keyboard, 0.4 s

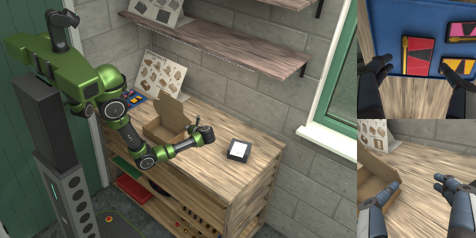R 111 1246 1479, 14 53 84, 99 1 -17, 72, tips 0 -46 146, 12 44 147, -12 44 147. L -397 1359 1909, -5 100 4, 69 0 72, 97, tips 0 58 146, 12 -57 147, -12 -57 147. Camera 2274, 0 62 78, 100 0 0

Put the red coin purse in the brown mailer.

L> f26 w1
